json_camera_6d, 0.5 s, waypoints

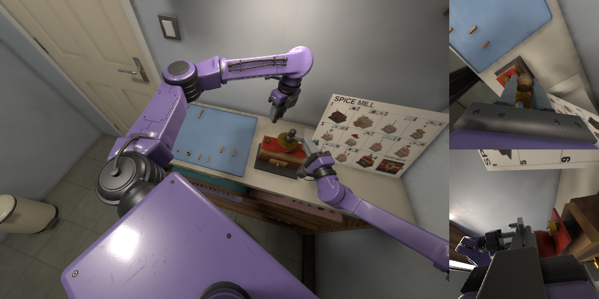R 325 -31 592, -14 -84 52, 0 53 85, 7. L 212 -140 615, -1 53 85, 88 -40 26, 31. Base. Head 40 58. Camera 664, 0 -53 -85
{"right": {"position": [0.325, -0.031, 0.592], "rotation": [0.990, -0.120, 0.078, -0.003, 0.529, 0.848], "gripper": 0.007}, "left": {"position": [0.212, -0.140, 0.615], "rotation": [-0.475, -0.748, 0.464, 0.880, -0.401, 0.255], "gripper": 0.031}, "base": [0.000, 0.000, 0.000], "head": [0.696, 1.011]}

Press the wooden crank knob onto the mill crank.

{"right": {"position": [0.324, -0.031, 0.592], "rotation": [0.990, -0.119, 0.078, -0.003, 0.529, 0.848], "gripper": 0.000}, "left": {"position": [0.351, -0.087, 0.501], "rotation": [-0.474, -0.747, 0.466, 0.881, -0.402, 0.251], "gripper": 0.021}, "base": [0.000, 0.000, 0.000], "head": [0.696, 1.011]}
